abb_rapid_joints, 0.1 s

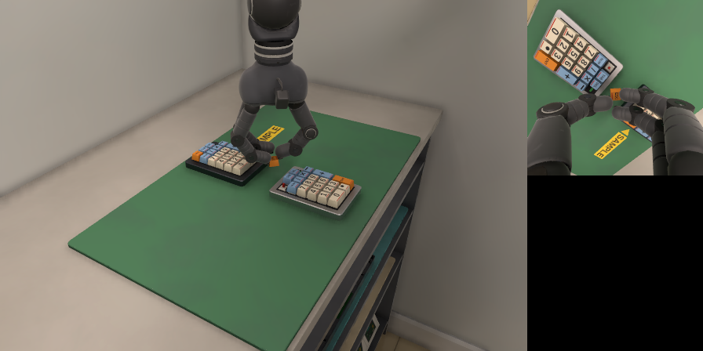R joints 98 27 -104 100 -78 5 96, 768 -85 58, 0 0 -100, 41 91 0, 3, tips 0 -15 159, 15 15 161, -15 6 158. Torso joints 694. Base. Camera 194 257 458, 73 -41 -55, -49 -87 -1
MoveAbsJ [97.9,27.5,-104.2,99.7,-78.4,4.7,96.3], vmax, fine, tool0;
g_MoveTo 3.3;
Set_thumb [0.0,-15.1,159.1];
Set_index [15.2,15.5,161.1];
Set_middle [-15.2,5.9,158.1];
Set_torso [694.3];
Set_base [0.0,0.0,0.0];

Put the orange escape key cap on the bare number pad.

MoveAbsJ [98.0,28.4,-104.1,103.0,-78.4,4.2,118.1], vmax, fine, tool0;
g_MoveTo 0.0;
Set_thumb [0.0,-11.3,156.5];
Set_index [15.2,8.3,157.7];
Set_middle [-15.2,6.2,158.3];
